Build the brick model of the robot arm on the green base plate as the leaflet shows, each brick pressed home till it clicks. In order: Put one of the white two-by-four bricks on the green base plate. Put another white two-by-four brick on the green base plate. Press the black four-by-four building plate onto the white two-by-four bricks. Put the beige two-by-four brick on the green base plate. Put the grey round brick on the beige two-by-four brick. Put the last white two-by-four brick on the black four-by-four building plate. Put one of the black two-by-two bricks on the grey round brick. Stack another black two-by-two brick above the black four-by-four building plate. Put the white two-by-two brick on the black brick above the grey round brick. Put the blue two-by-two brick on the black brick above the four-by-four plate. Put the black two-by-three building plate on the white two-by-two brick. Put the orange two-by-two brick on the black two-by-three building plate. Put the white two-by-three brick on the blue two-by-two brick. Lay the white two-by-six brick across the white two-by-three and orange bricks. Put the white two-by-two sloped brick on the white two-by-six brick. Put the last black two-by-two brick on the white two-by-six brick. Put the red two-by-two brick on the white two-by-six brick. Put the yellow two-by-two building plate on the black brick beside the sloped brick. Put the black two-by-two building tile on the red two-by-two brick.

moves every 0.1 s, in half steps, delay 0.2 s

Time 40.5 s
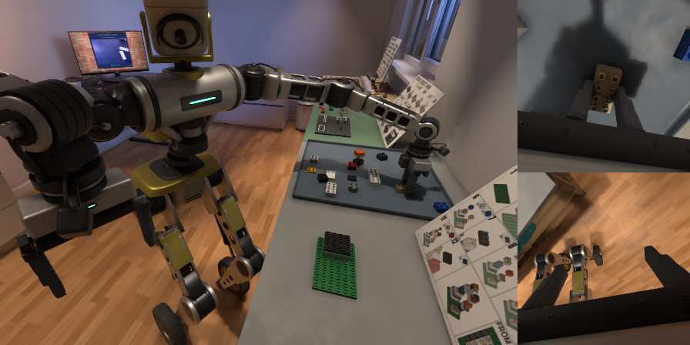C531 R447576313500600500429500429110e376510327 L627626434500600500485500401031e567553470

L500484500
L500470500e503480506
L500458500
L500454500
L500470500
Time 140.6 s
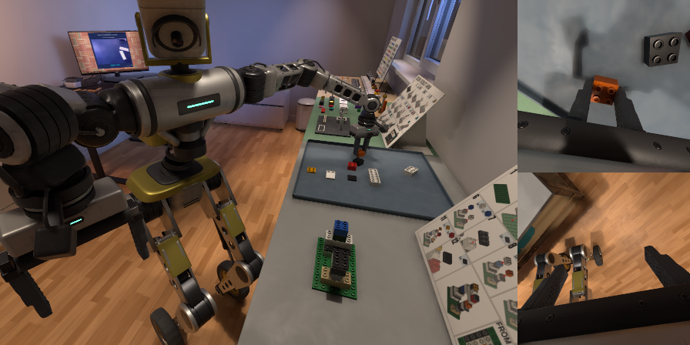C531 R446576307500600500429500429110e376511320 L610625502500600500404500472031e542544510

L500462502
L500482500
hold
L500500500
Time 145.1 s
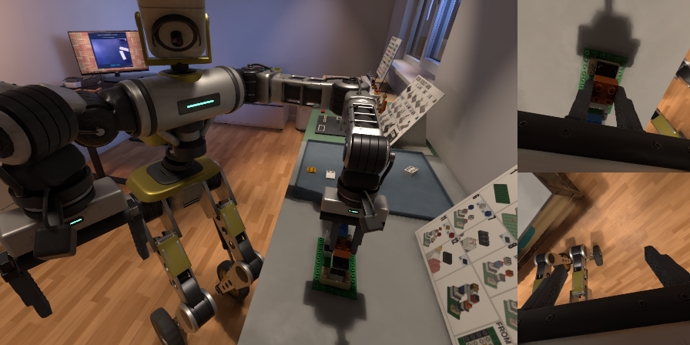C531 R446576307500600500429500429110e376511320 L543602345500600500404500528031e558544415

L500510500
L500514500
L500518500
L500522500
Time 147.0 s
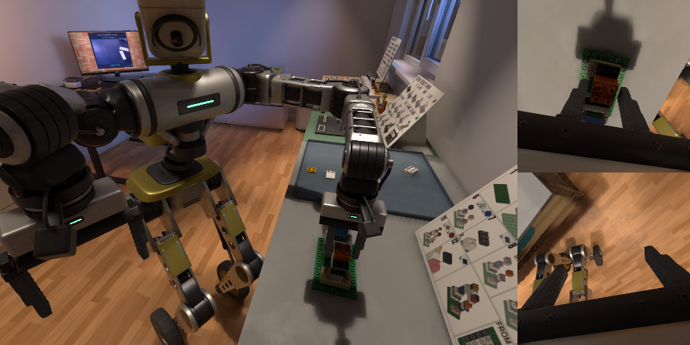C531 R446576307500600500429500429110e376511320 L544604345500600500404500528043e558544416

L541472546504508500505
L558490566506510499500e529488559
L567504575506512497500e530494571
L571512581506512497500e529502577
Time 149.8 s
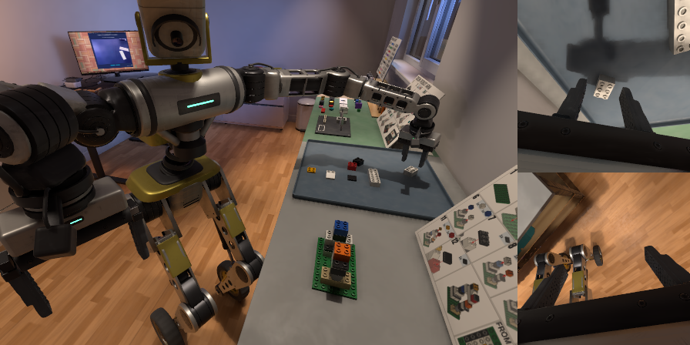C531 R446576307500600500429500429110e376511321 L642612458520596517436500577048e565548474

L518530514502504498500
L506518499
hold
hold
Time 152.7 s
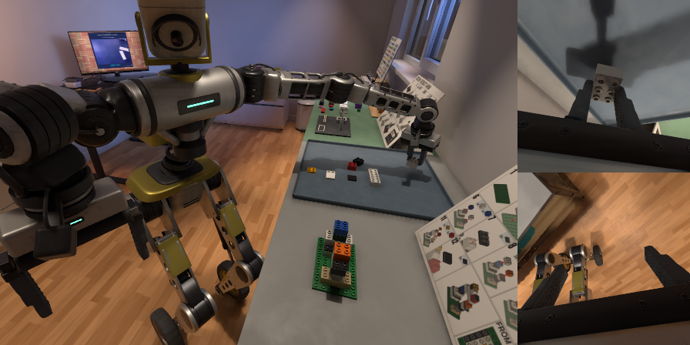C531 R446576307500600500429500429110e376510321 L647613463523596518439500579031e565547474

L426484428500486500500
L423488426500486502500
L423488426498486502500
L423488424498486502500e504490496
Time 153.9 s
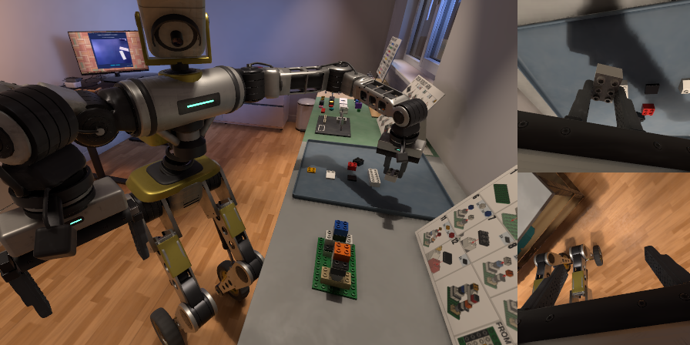C531 R446576307500600500429500429110e376511321 L600602418517596524418500557031e566542470

L423488426500486502500
L423488426500486502500
L425488426500486500500
L425488426500486500500
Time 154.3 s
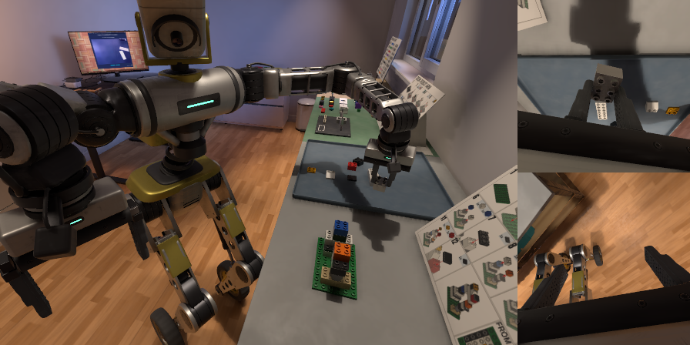C531 R446576307500600500429500429110e376511321 L584600401514596526413500548031e568541457

L423488426498486500500e493494422
L423488426498486500500e487490419
Re500504500 L423488426500486500500
L426490428500486502500
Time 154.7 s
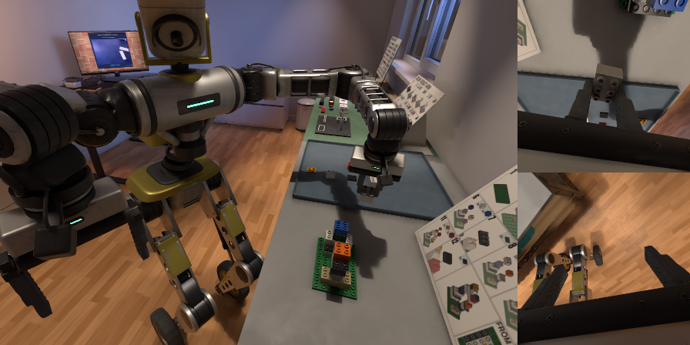C531 R446576307500600500429500429110e376511321 L568597385512596527408500539031e567539440

L437502437498488502500e476488428
L448522451500490500500e478498444
L471528471500494500500e486508465
L489530489
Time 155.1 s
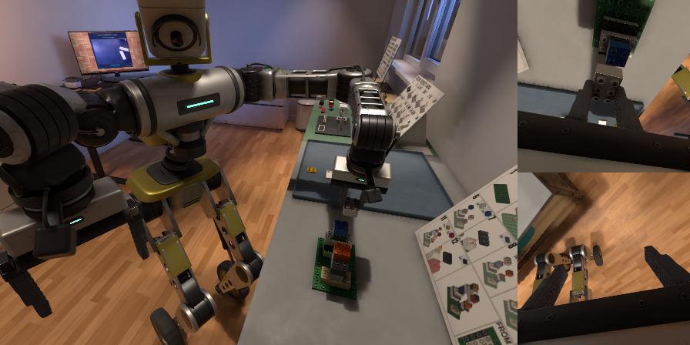C531 R446576307500600500429500429110e376511321 L553597371509596528405500530031e562538424

L500520498498498500500
hold
hold
hold
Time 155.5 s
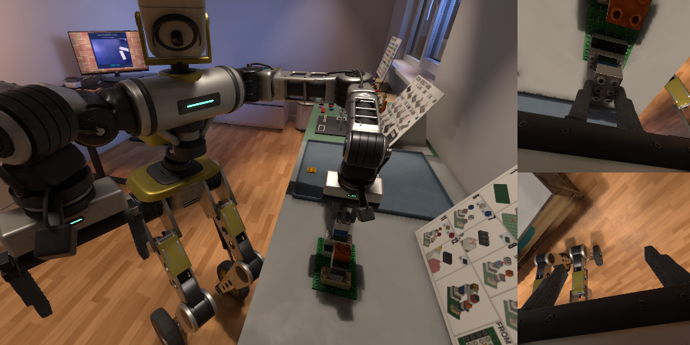C531 R446576307500600500429500429110e376511321 L550602368508596528404500527031e561540422

L502504500
L502510500
L500512500
L500508500
L500510500
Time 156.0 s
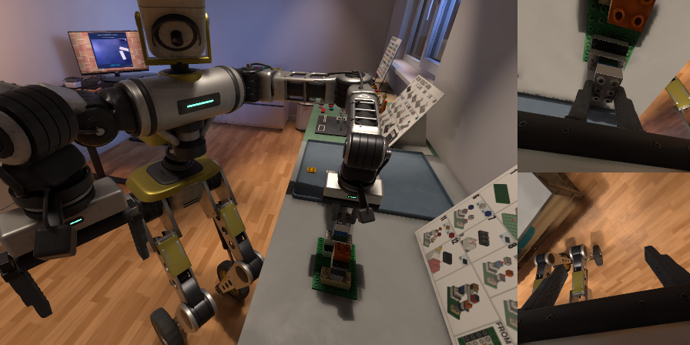C531 R446576307500600500429500429110e376511320 L551603368508596528404500527031e561541422

L500516500
L500520500
L500520500
L500518500498500500500
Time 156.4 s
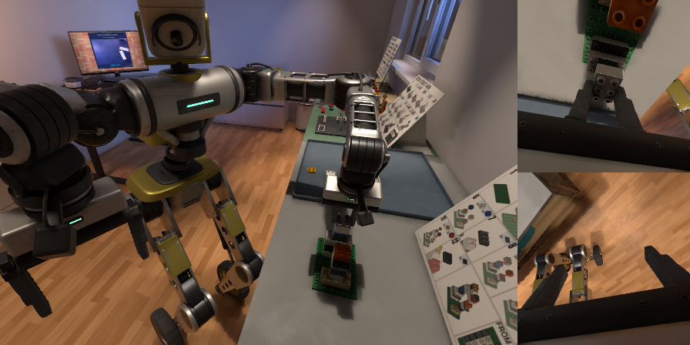C531 R446576307500600500429500429110e376510320 L550604368508596528404500527031e561541422

hold
hold
L500510500
L500502500500500500500
L500500500
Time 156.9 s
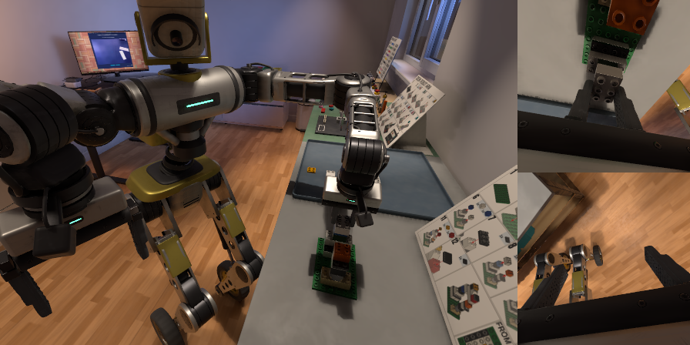C531 R446576307500600500429500429110e376511320 L550604368508596528404500527031e561542422

L500500500500500500515
L500500500500500500512
hold
hold
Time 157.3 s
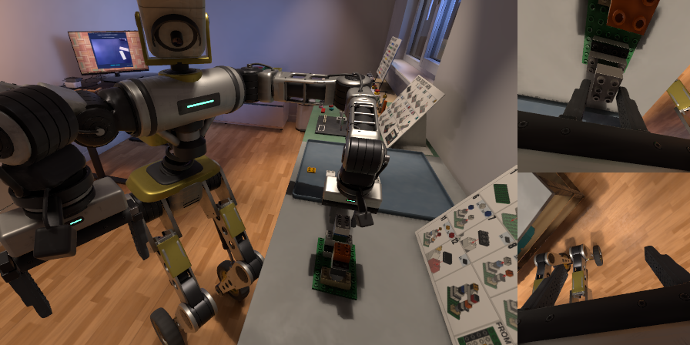C531 R446576307500600500429500429110e376511321 L550604368508596528404500527043e561542422

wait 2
L500476500
L502454504
L515452523498500500500
L529468543496500502505
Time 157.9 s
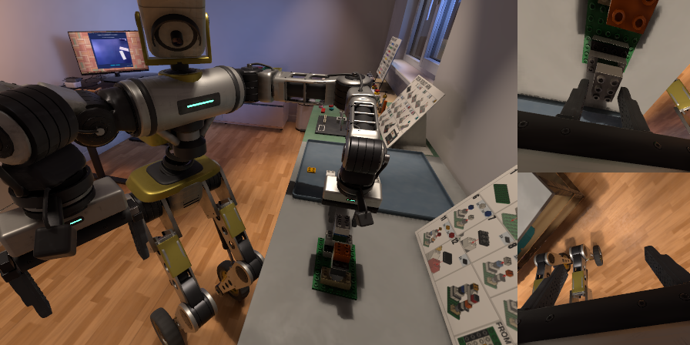C531 R446576307500600500429500429110e376511321 L551601368508596528404500528043e562539423

L543488564494500503500e527490582
L553504579492498503500e527498600
L556514584492498503500e521506604
L556520584492500503500e512506605
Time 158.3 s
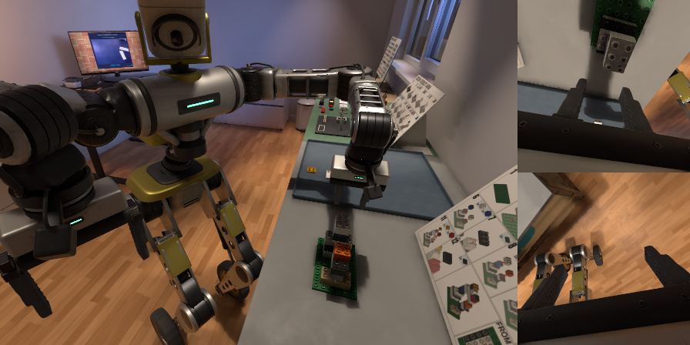C531 R446576307500600500429500429110e376510320 L558595379507597524404500527048e567537439

L557520582492500503500
L556518584492498503500
L556518584492498501500
L556522584494500501500
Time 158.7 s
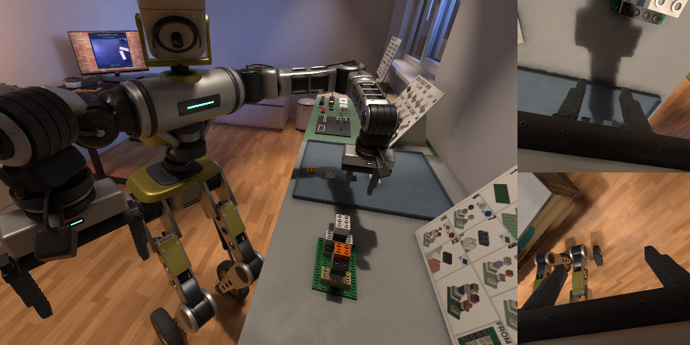C531 R446576307500600500429500429110e376511321 L570599397505598518404500527048e568540462

L557520582494500503500
L557520582492498503500
L556520584492498501500e472504574
L556520584494498501500
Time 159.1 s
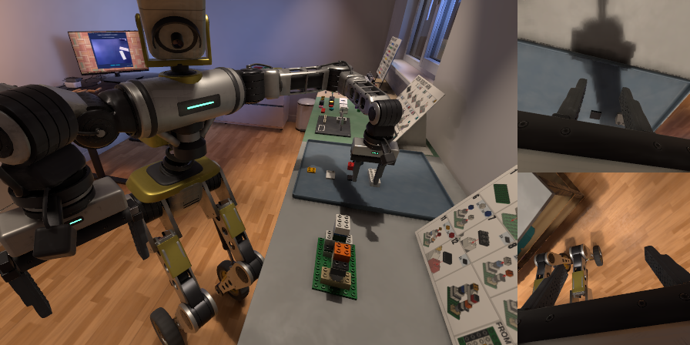C531 R446576307500600500429500429110e376511321 L582604415503599513403500526048e563543480

L556520584492500503500
L556522584492500503500
L557520582492498501500
L555520580492498501500
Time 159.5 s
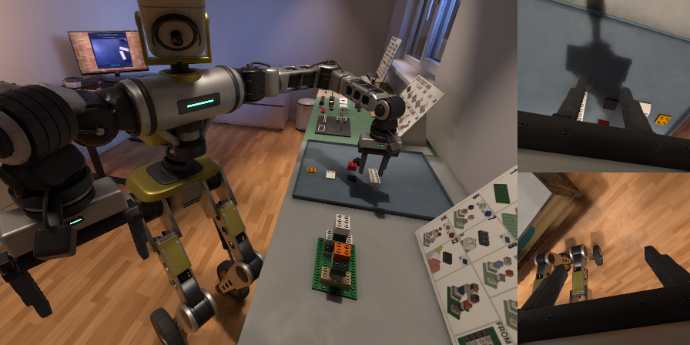C531 R446576307500600500429500429110e376511320 L594608434501600507403499525048e557544493

L550528575494500501500
L541538562494500501500
L526538537
L512530517
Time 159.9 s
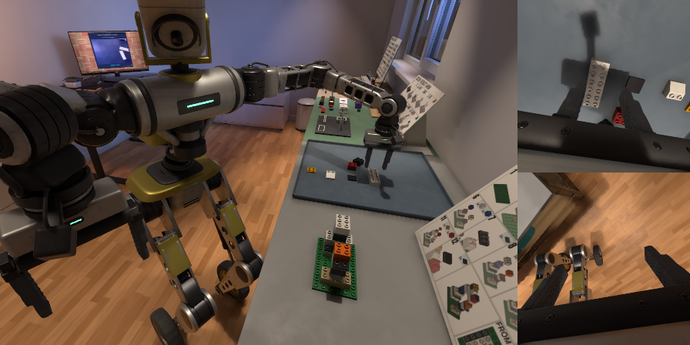C531 R446576307500600500429500429110e376511320 L605614450500600501403500525048e553545498

L502516504
L500506500
hold
hold
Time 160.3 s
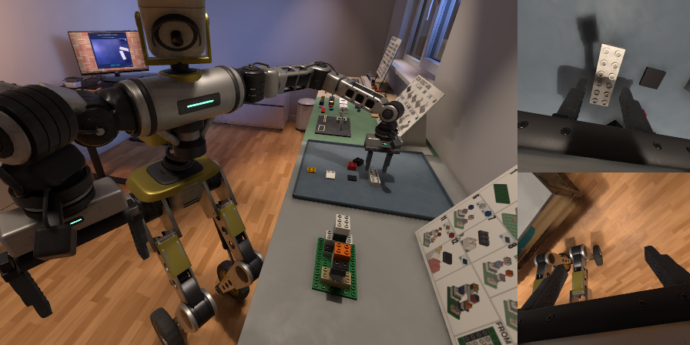C531 R446576307500600500429500429110e376511321 L607619454500600500403500525048e553545498

L500518500
L500534500
L500534500
L500520500498500500500
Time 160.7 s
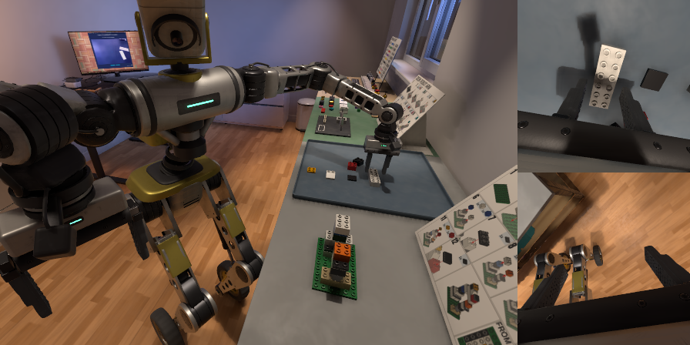C531 R446576307500600500429500429110e376511321 L607623454500600501403500525048e554546497

L498510500
hold
hold
L500498500500500500472
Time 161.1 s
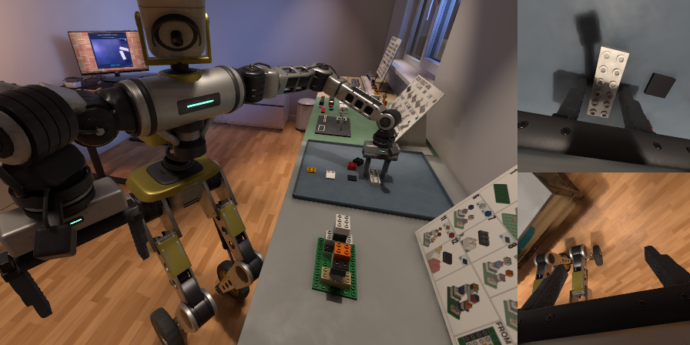C531 R446576307500600500429500429110e376511321 L607626454500600500403500525048e554546497

hold
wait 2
L500498500
L500484500
L500470500
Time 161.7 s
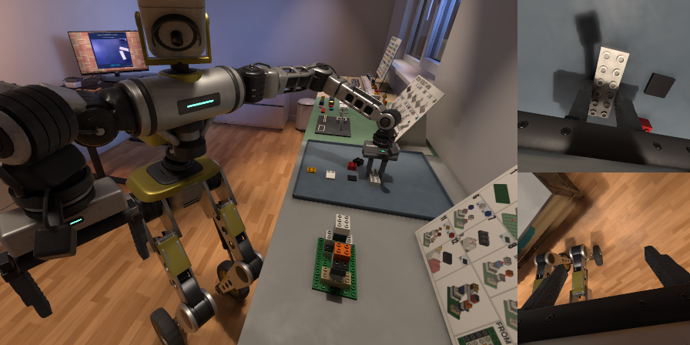C531 R446576307500600500429500429110e376511321 L607626454500600500403500525031e554546497

L500458500
L500456500
L500470500
L500490500
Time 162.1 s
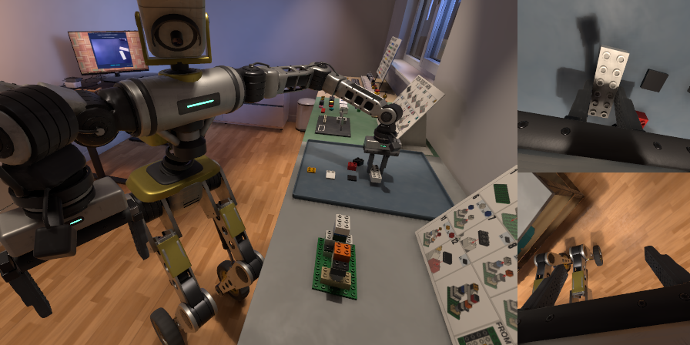C531 R446576307500600500429500429110e376511321 L607619454500600500403500525031e553545499

hold
hold
L493480487
L483460472
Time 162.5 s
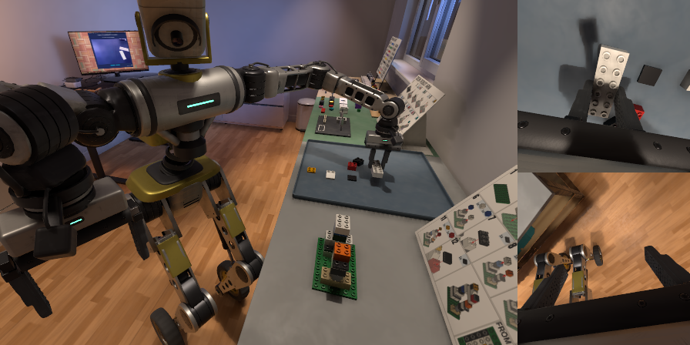C531 R446576307500600500429500429110e376511321 L607616454500600500403500525031e553545499

L466458445
L452470425
L446476413
Re502500500 L446478411500502502500e523490467
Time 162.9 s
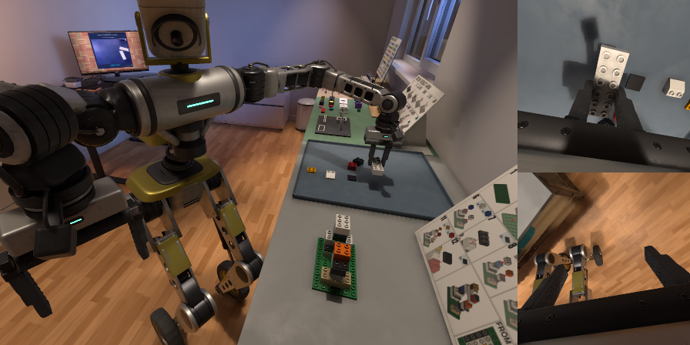C531 R446576307500600500429500429110e376511321 L600609443500600500403500525031e554544498

L444480412
L444480412
L442482412
L444480412500502500500
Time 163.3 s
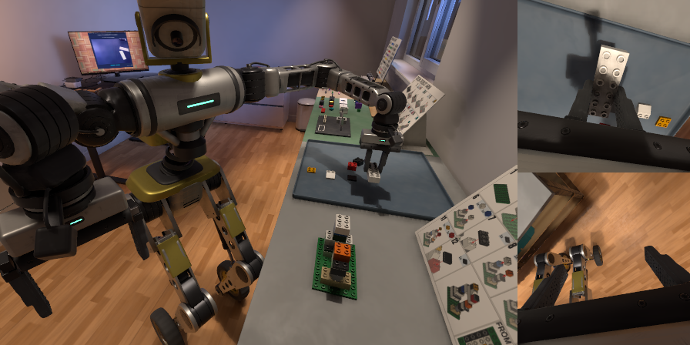C531 R446576307500600500429500429110e376510321 L588604424500600500403500525031e559543489

L444480412
L444480412e524486429
L444482412e522486423
L446480411e518486422
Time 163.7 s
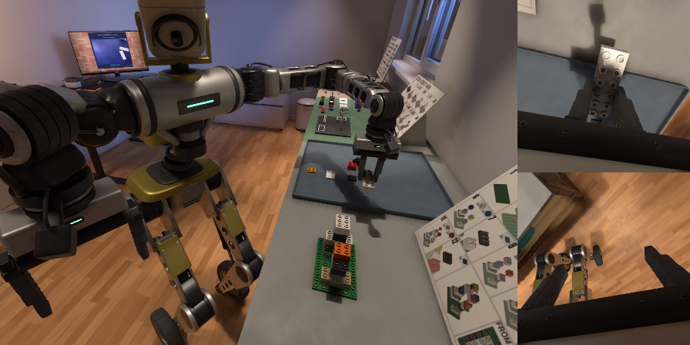C531 R446576307500600500429500429110e376510321 L576600405500600500403500526031e565541476

L444480412e513488416
L444480412498502500500e508488411
L444480412e502490409
L446480411e496488410
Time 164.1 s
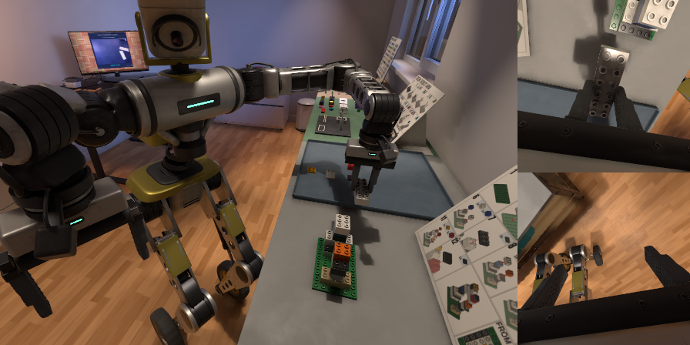C531 R446576307500600500429500429110e376510320 L564595385500600500404500527031e568538457

L444482412e488486405
L446482413500502500500
L452500425
L463514440
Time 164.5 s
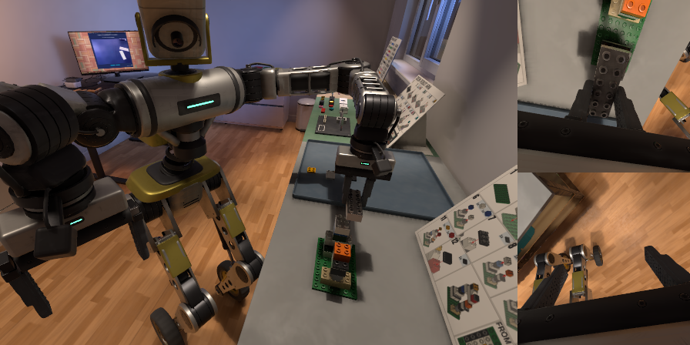C531 R446576307500600500429500429110e376511321 L553592366500600501404500527031e566535437

L480528466
L493528489
L500518500
L500506502
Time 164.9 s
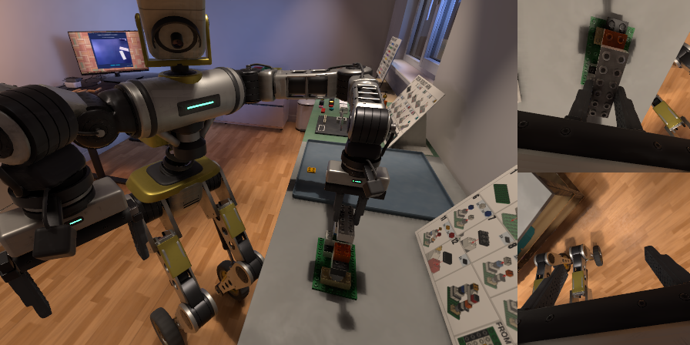C531 R446576307500600500429500429110e376511321 L548596358500600500404500528031e563538428

L500502500
hold
hold
L500504500
L500510500
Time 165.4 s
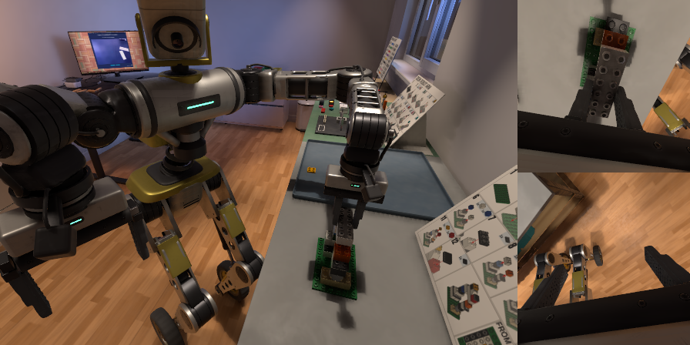C531 R446576307500600500429500429110e376511321 L548597358500600500404500528031e564538428

L500512500
L500510500
L500512500
L500516500
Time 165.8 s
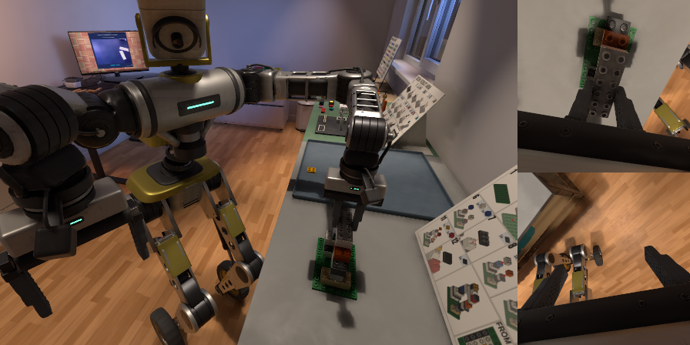C531 R446576307500600500429500429110e376511321 L548599358500600500404500528031e564539428

L500522500
L500526500
L500524500
hold
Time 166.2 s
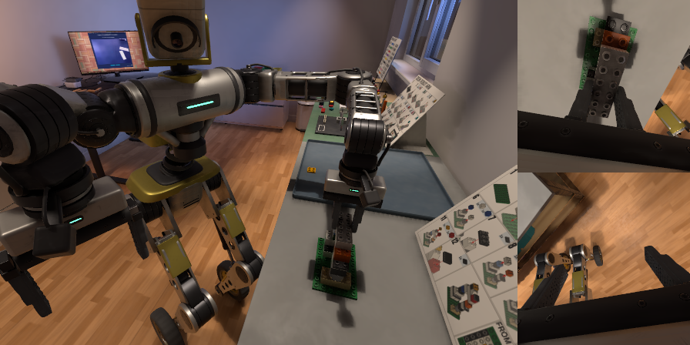C531 R446576307500600500429500429110e376511321 L548600358500600500404500528031e564540428

hold
L500512500
L500502500
L500500500
L500500500500500500514
L500500500500500500512
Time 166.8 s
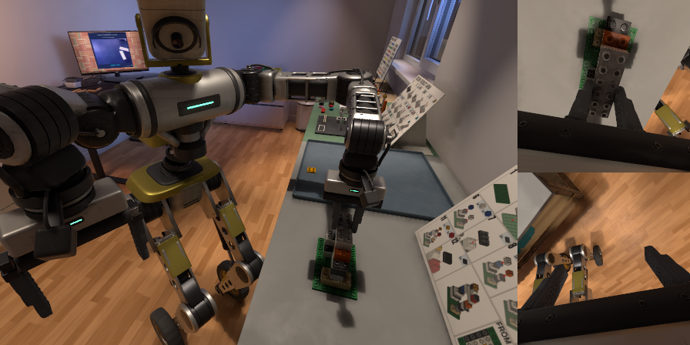C531 R446576307500600500429500429110e376511321 L548600358500600500404500528031e564540428

hold
hold
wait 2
L500474502e500482504
L501452510e501470508
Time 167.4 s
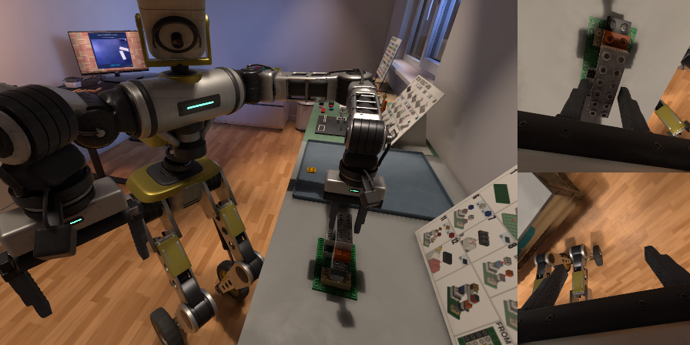C531 R446576307500600500429500429110e376511321 L548600358500600500404500528043e564540428

L508454535
L513472565500498500505
L520490588
L521504602
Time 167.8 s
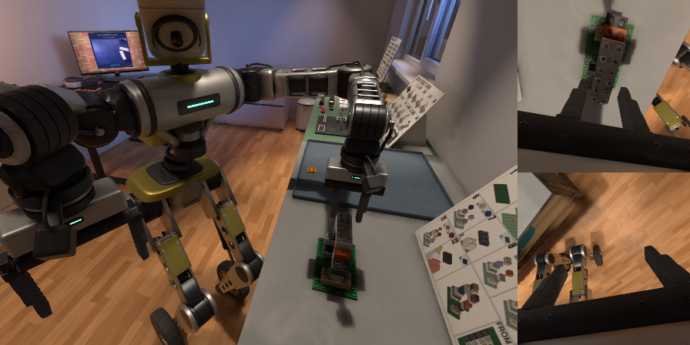C531 R446576307500600500429500429110e376511321 L549592363500600500404500528043e566535436

L524516606
L524522606502498502500
L522526606e494512607
L522526606500498500500e482510613
